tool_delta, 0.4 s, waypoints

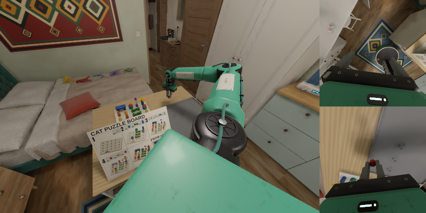R 80 560 729, -1 100 0, 79 1 -61, 19. L -645 246 -194, 0 100 0, 57 0 82, 110. Base. Head -55 43. Camera 693, 0 68 73, 100 0 0

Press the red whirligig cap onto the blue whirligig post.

R422377493500500497481 L500500500500500500500 B500500500
